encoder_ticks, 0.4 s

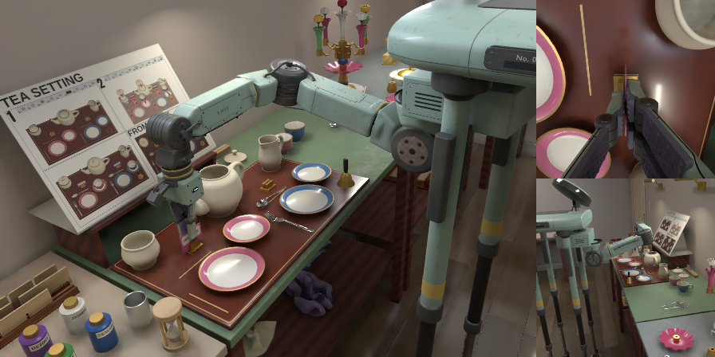R joints -5 106 -89 94 -75 89 -1, 542 429 58, 1 1 -100, 98 19 1, 1. Torso joints 545. Base. Camera -219 843 643, 66 -57 -49, -69 -72 -9
1987,3250,1032,3119,1199,3065,2035,1,545,0,0,2048

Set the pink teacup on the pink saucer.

1991,3242,1028,3126,1195,3056,2036,18,544,0,0,2048
